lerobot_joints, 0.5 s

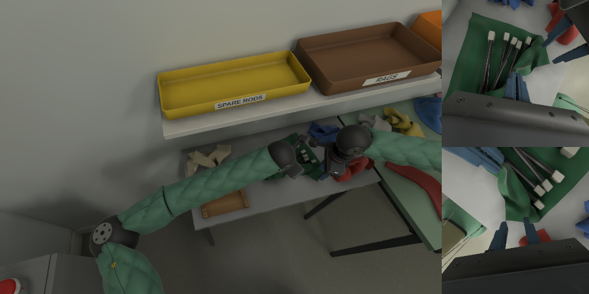R joints 83 53 -81 120 90 -93 5, 658 -205 36, -2 5 -100, 88 -48 -4, 34. L joints 81 30 -81 113 79 -66 10, 703 -108 43, 16 -50 -85, -95 -30 0, 2. Torso joints 452. Base. Camera 417 211 748, 52 -9 -85, -21 -98 -3
{"right_j1.pos": 83.1, "right_j2.pos": 53.4, "right_j3.pos": -80.6, "right_j4.pos": 120.4, "right_j5.pos": 89.9, "right_j6.pos": -93.0, "right_j7.pos": 5.5, "right_grip.pos": 31, "left_j1.pos": 80.7, "left_j2.pos": 30.1, "left_j3.pos": -80.8, "left_j4.pos": 112.6, "left_j5.pos": 78.7, "left_j6.pos": -66.1, "left_j7.pos": 9.7, "left_grip.pos": 2, "t1.pos": 451.7, "forward.pos": 0.0, "left.pos": 0.0, "turn_left.pos": 0.0}

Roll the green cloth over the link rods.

{"right_j1.pos": 82.9, "right_j2.pos": 52.9, "right_j3.pos": -80.3, "right_j4.pos": 120.3, "right_j5.pos": 89.7, "right_j6.pos": -93.6, "right_j7.pos": -9.4, "right_grip.pos": 31, "left_j1.pos": 78.0, "left_j2.pos": 32.1, "left_j3.pos": -79.2, "left_j4.pos": 114.3, "left_j5.pos": 76.2, "left_j6.pos": -60.6, "left_j7.pos": 9.1, "left_grip.pos": 0, "t1.pos": 451.8, "forward.pos": -0.1, "left.pos": 0.0, "turn_left.pos": 0.0}
